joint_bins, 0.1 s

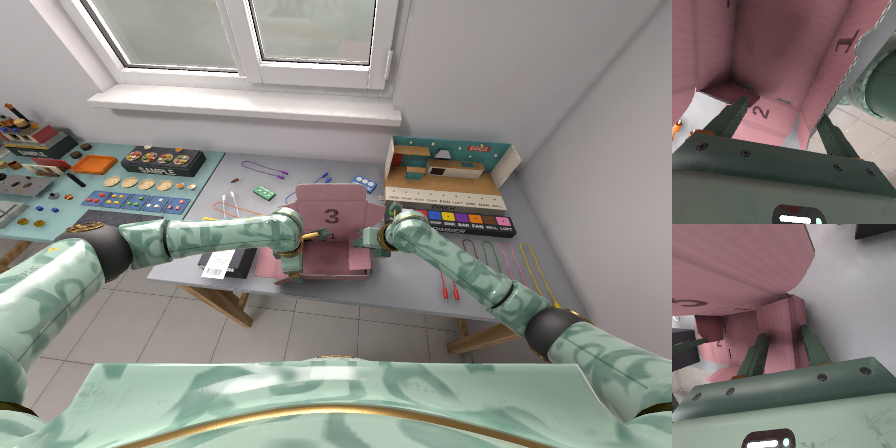R joints 27 27 -49 100 56 -76 68, 451 -85 70, 35 37 -86, 9 -93 -36, 46. L joints 59 30 -91 101 76 -90 18, 399 109 60, 12 -1 -99, -99 -10 -12, 95. Torso joints 425. Base. Head 0 54. Camera 112 -1 652, 58 0 -81, 0 -100 0

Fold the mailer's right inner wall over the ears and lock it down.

128 128 128 128 128 128 128 106 128 128 128 127 128 129 127 208 128 128 128 128 128 128
